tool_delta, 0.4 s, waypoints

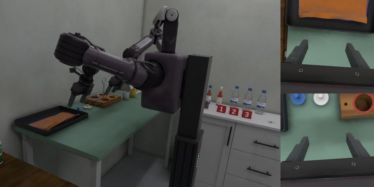R -169 344 1316, -45 87 21, 42 0 91, 77. L -301 336 1017, -39 90 18, 42 -1 91, 78. Base. Camera 489, 2 25 97, 100 -8 0

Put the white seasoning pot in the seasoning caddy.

R500501500500500500500 L500501500500500500500 B508402501
